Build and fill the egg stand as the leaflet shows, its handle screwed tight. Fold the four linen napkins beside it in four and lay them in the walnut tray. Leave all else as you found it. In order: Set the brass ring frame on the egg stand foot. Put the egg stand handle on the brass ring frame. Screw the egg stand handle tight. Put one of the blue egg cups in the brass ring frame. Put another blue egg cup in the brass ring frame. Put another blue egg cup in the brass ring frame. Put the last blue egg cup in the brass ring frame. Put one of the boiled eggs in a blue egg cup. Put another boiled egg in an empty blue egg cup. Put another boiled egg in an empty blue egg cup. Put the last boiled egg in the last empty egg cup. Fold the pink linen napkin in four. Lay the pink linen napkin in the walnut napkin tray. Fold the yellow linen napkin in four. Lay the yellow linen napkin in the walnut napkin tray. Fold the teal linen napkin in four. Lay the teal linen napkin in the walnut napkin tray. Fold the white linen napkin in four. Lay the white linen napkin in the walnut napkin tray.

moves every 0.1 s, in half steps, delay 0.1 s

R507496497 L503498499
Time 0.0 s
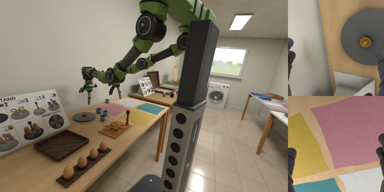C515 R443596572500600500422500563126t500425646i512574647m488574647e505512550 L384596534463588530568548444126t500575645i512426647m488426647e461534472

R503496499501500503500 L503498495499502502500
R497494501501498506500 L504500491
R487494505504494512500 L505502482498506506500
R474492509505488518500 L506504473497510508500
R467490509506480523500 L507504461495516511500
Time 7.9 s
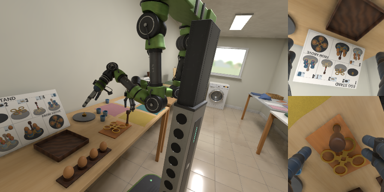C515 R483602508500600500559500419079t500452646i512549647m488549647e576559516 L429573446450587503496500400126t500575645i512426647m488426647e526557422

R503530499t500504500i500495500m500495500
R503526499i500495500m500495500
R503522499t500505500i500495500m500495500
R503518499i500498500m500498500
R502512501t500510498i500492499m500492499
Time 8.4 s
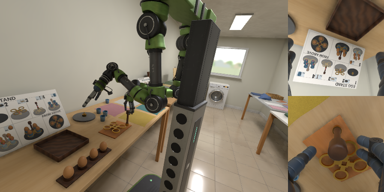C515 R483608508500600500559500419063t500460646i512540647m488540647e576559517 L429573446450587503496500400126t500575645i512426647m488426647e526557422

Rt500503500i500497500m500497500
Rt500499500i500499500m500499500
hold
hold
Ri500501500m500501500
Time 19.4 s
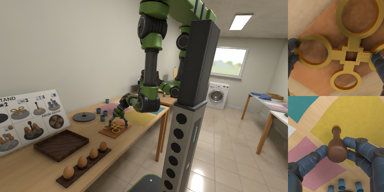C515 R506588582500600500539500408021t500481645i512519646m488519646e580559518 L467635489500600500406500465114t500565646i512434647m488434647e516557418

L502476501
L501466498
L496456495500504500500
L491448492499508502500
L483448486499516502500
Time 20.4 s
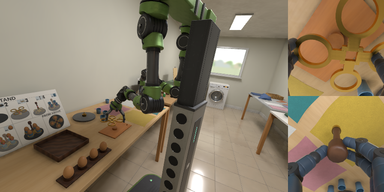C515 R506588582500600500539500408021t500481645i512519646m488519646e580559518 L461619486501600500401501484114t500565646i512434647m488434647e520556414

L480476487499520502500
L488484489499512502500
L494492494499506502500
hold
hold
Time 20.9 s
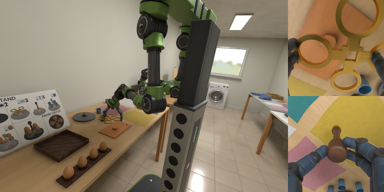C515 R506588582500600500539500408021t500481645i512519646m488519646e580559518 L457616483500600499400500495114t500565646i512434647m488434647e523556413

hold
B503503502
B510510509
B521521520
B531531529
B538539536
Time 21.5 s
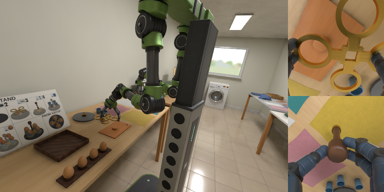C515 R496588580499600500543500410021t500481645i512519646m488519646e573559518 L450615479499600499400499491114t500565646i512434647m488434647e518556411

B542543539
B543544540
B540541537
B533534532
B523524523
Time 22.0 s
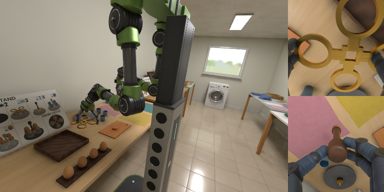C515 R448588565500600500555500416021t500481645i512519646m488519646e536559514 L416616459500600499402500478114t500565646i512434647m488434647e496556402

B512513512
hold
hold
hold
hold
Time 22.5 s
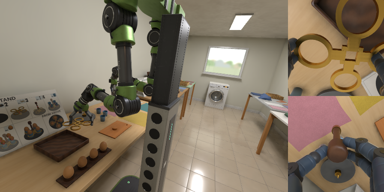C515 R440588560500600500557500418021t500481645i512519646m488519646e525559512 L412615454500600499403499475114t500565646i512434647m488434647e490556398

L494500498
hold
hold
hold
hold
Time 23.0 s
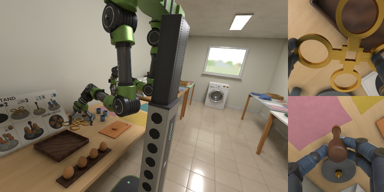C515 R439588560500600500557500418021t500481645i512519646m488519646e524559512 L411616454500600499403500475114t500565646i512434647m488434647e490556398

hold
hold
hold
L499498504500502500500
L498498513500504500500
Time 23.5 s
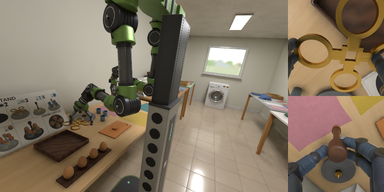C515 R439588561500600500557500418021t500481645i512519646m488519646e524559512 L411616454500600499403500475114t500565646i512434647m488434647e490556398

L495496528500508500500
L491496542500514500500
L485496558502518501500
L480498569502522501500
L479498575502524501500
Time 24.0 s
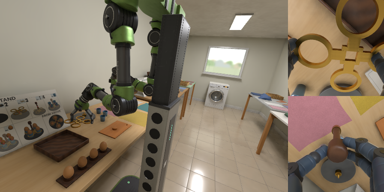C515 R440588561500600500557500418021t500481645i512519646m488519646e524559512 L409615462500600499401500483114t500565646i512434647m488434647e486557401

L479496578500524500500
L479496578500524500500
L479494578502524501500
L479496578502524501500
L479496578502524501500
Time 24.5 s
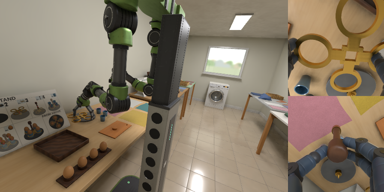C515 R440588561500600500557500418021t500481645i512519646m488519646e525559512 L404615479500600499400500501114t500565646i512434647m488434647e477559410

L479496578502524501500
L479496578502524501500
L480496576502524501500
L479496578502524501500
L480494576500524500500
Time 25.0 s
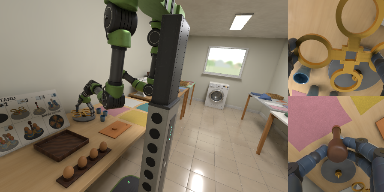C515 R440588561500600500557500418021t500481645i512519646m488519646e525559512 L400615495499600500402500519114t500565646i512434647m488434647e469558421

L479494578502524501500
L480496576502524501500
L477498576502524501500
L480508573503520499500
L479516570503516499500
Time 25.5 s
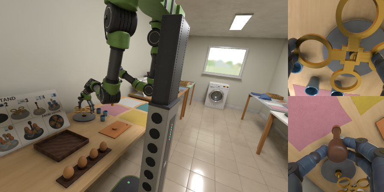C515 R440588561500600500557500418021t500481645i512519646m488519646e525559512 L395615512499600500407499536114t500565646i512434647m488434647e461556433

L484528559
L486532546
L493528529500502500500
L495518518
L499508509
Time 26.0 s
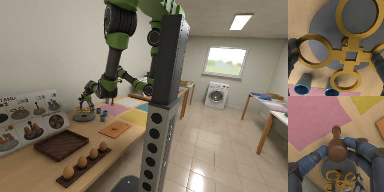C515 R440588561500600500557500418021t500481645i512519646m488519646e525559512 L392621523500600500409500541114t500565646i512434647m488434647e455552443

hold
hold
hold
L499500497
L499502497
L499508497
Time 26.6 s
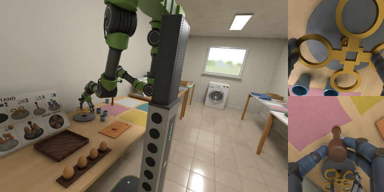C515 R440588561500600500557500418021t500481645i512519646m488519646e525559512 L392622524500600500409500541114t500565646i512434647m488434647e454552445

L498514499
L498520499
L498522499
L501522498
L501520498
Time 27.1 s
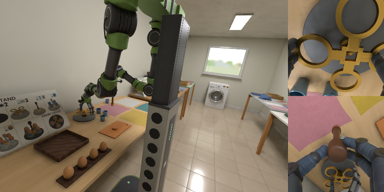C515 R440588561500600500557500418021t500481645i512519646m488519646e525559512 L391626524500600500409500541114t500565646i512434647m488434647e453551446

L501516498501500503500
L501510498
hold
hold
hold
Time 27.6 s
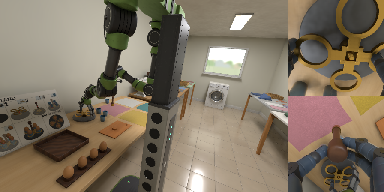C515 R440588561500600500557500418021t500481645i512519646m488519646e525559512 L391630524499600500409499541114t500565646i512434647m488434647e453551446

hold
L501500498
L501502498
L501504498
L501506498
L502506497
L502506497
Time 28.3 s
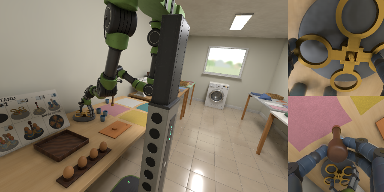C515 R440588561500600500557500418021t500481645i512519646m488519646e525559512 L391631524499600500409499541114t500565646i512434647m488434647e453551447

L501504498
L501504498
L501502498
hold
hold
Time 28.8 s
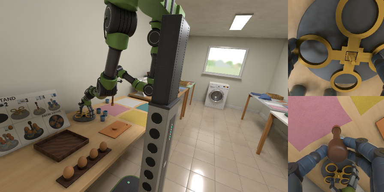C515 R440588561500600500557500418021t500481645i512519646m488519646e525559512 L391632524499600500409499541114t500565646i512434647m488434647e453550447

L501500498t500486502i500512502m500512502
Lt500499500i500500501m500500501
Lt500501500i500498500m500498500
Lt500502500i500497500m500497500
Lt500503500i500497500m500497500
Lt500505501i500495500m500495500
Lt500507500
hold
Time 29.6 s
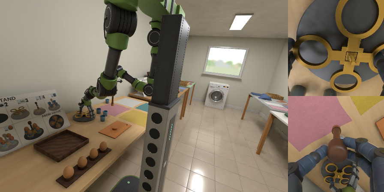C515 R440588561500600500557500418021t500481645i512519646m488519646e525559512 L391632524499600500409499541126t500571645i512427646m488427646e452550447

Lt500503500
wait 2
L501494498
L501490498
L502482497
L502476497
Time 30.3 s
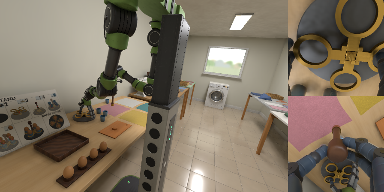C515 R440588561500600500557500418021t500481645i512519646m488519646e525559512 L391632524499600500409499541126t500575645i512426646m488426646e453550447

L502470497
L502466497t500499500i500501500m500501500
L501464496503498499500
L500466493508496503500t500497501i500502501m500502501
L496468488511494505500t500489504i500509503m500509503
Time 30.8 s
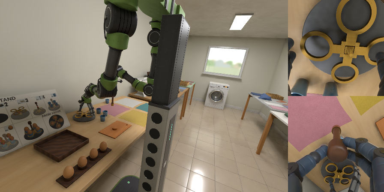C515 R440588561500600500557500418021t500481645i512519646m488519646e525559512 L391626524499600501409499541126t500574646i512427647m488427647e454551445

L495474482515492510500t500495500i500505500m500505500
L493478481518492512500i500503499m500503499
L496486478520490513500t500497498i500503499m500503499
L496490478520490513500t500495501i500503501m500503501
R498498496 L496492478521490512500t500499499i500502499m500502499
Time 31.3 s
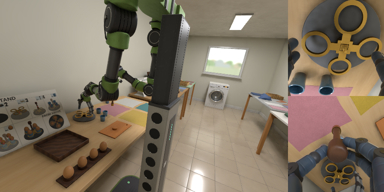C515 R440588561500600500557500418021t500481645i512519646m488519646e525559512 L390621521493599512407489536117t500568646i512433647m488433647e458555437

R493498493500498500500 L495494479521490512500t500497499i500503499m500503499
R480498487500494500500 L493496478520490513500t500492499i500509499m500509499
R467500478500488500500 L495496479520490513500t500498500i500501500m500501500
R452500470500484500500 L495496479520490513500t500490501i500508501m500508501
R441500463500482500500 L496496478521490512500t500496500i500505500m500505500
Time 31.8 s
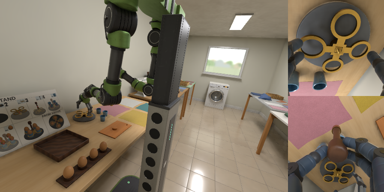C515 R437588559500600500560500420021t500481645i512519646m488519646e523559513 L388619517482595525406476526102t500560646i512441647m488441647e464557429

R431498459500480500500 L494496477520490513500t500490500i500511500m500511500
R428500456500478500500 L493496478520490513500t500492499i500510499m500510499
R428500456500478500500 L495496479520490513500t500494500i500504500m500504500
R428500456499478502500 L496496481521490512500t500499500i500501500m500501500
R428498456499478502500 L497498479521490512500t500493500i500505500m500505500
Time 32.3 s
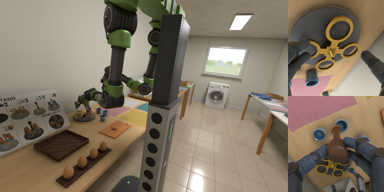C515 R422588551501600500571500429021t500481645i512519646m488519646e514558515 L386619513472588537408465514081t500549646i512452647m488452647e468558422

R426500455499478502500 L495500479520490513500t500499500i500501500m500501500
R428500456502478501500 L495506479520490513500t500492499i500506500m500506500
R428500456502478501500 L495514482518492512500t500498500i500503500m500503500
R428498456499478502500 L498524484513494509500t500489500i500511500m500511500
R428498456499478502500 L499528490508496506500t500494500i500512500m500512500
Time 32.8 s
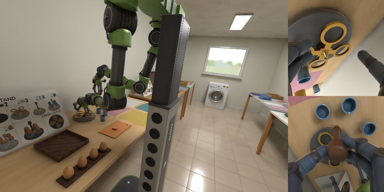C515 R407589542501600501581500442021t500481645i512519646m488519646e503556516 L385619510461579547411455502071t500543645i512456647m488456647e472559416

R429502455499478502500 L501532496t500490500i500512500m500512500
R433508453500478500500 L501532498t500493499i500504499m500504499
R440512450500480500500 L502530501t500497500i500503500m500503500
R451516450499484502500 L503528499t500494499i500506499m500506499
R464514457499488502500 L503522499t500487497i500512498m500512498
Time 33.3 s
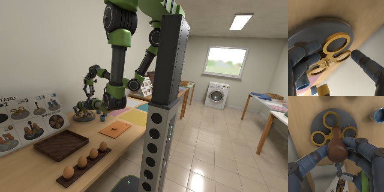C515 R391590533501600500589499455021t500481645i512519646m488519646e491552516 L384626509459577549412453499048t500533645i512467646m488467646e471559417

R477512470 L503516499t500497500i500502500m500502500
R486504481499496502500 L503508499t500504501i500497501m500497501
hold
hold
hold
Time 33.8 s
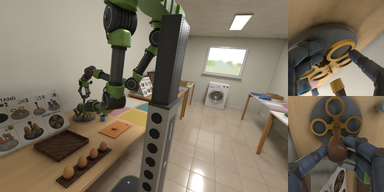C515 R385593527500600500592500461021t500481645i512519646m488519646e487551514 L384629508459577549412453499043t500530645i512471647m488471647e470559418

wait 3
R503502499 L500500500
R503504499 L500502500
R504508501 L501504498
R504512501 L503506499
R504514501 L503508499
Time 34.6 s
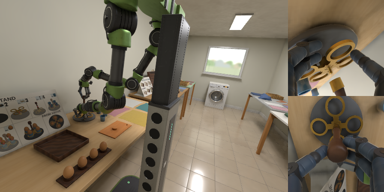C515 R386594527500600500592500461021t500481645i512519646m488519646e487551514 L384630509459577549412453499045t500532646i512470646m488470647e470559419

R502514501 L501508498
R502510501 L501510498i500497501
R502508501
Li500495502
L499508497
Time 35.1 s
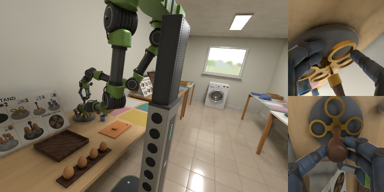C515 R386596527500600500592500461021t500481645i512519646m488519646e488551515 L385630509459577549411454499044t500532646i512473645m488470647e470559419

Li500493502
hold
Li500492503
Li500491503
Li500490503
hold
R500500500 Li500489503
hold
Li500488503
R500498500
Li500487504
Li500486504
hold
Li500486503
R500500500 Li500485503
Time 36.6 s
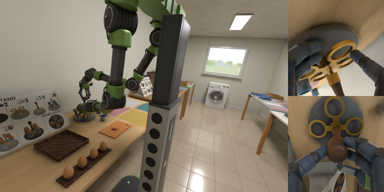C515 R386597527500600500592500461021t500481645i512519646m488519646e488551515 L384630509459577549411454499044t500532646i512472646m488470647e470559419

R497502501
R498504499 Li500484503
R500504500
R500506500 Li500483503
R500506500
R500506500 Li500482502
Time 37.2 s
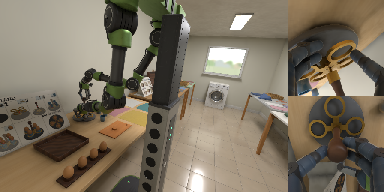C515 R386598527500600500592500461021t500481645i512519646m488519646e487551515 L384630509459577549411454499044t500532646i512471646m488470647e470559419

R500504500
R502504501 Li500481502
hold
hold
Li500481503
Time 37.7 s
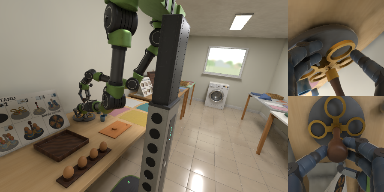C515 R386599527500600500592500461021t500481645i512519646m488519646e488551515 L384630509459577549411454499045t500532646i512471646m488470647e470559419

hold
hold
R501500498 Li500480502
hold
R501502498
R500504500 Li500480502
Li500479502
R502504501
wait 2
R500504500
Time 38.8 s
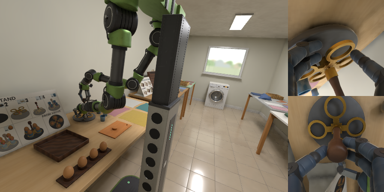C515 R386600527500600500592500461021t500481645i512519646m488519646e488551515 L384630509459577549411453499045t500532646i512470646m488470647e470559419

Li500478502
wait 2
R501502498500510500500
R501502498500522500500
R501502498500540500500
R501502498500554500500 Li500477502
R501502498501562498500
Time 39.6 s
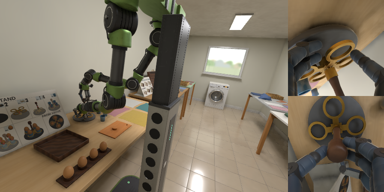C515 R386600527500600500587500451021t500480645i512519646m488519646e487551514 L384630509459577549412453499045t500532646i512470646m488470647e470559419

R501502498501566498500
R500502500500568500500
R501502498500568500500
R501502498500568500500
R499502497500566500500 Li500476502
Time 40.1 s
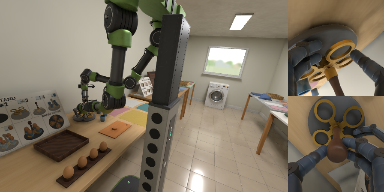C515 R386600527500600500556500417021t500480645i512518646m488519646e482548512 L384630509459577549412453499045t500532646i512470646m488470647e470559419

R498502499500566500500
R498502499500566500500
R498502499500568500500
R498502499501568498500
R498502499501568498500
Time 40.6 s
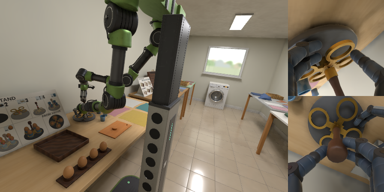C515 R386600527500600500511500401021t500480645i512519646m488519646e474544511 L384630509459577549412453499045t500532646i512470646m488470647e470559419

R498502499500566500500
R498502499500566500500 Li500476502
R498502499500566500500
R498502499500556500500 Li500475502
R498502499500544500500
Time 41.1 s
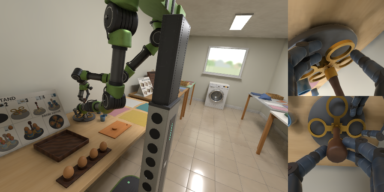C515 R386600527500600500464500407021t500480645i512518646m488519646e465538511 L384630509459577549412453499045t500532646i512470646m488470647e470559419

R497502501500528500500
hold
hold
hold
hold
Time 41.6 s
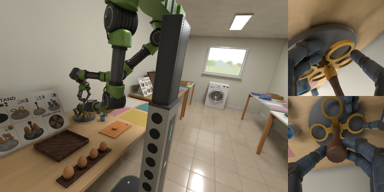C515 R386600527501600501445501416021t500480645i512518646m488519646e462535512 L384630509459577549412453499045t500532646i512469647m488470647e470559419

Rt500511496i500491497m500490496
R497502501499500502500t500499500i500499500m500499500
Rt500499500i500501500m500501500
Rt500498500i500503500m500503500
Rt500498500i500504500m500504500
Rt500493500i500509500m500509500
Rt500491500i500510501m500509501
Rt500493500i500507501
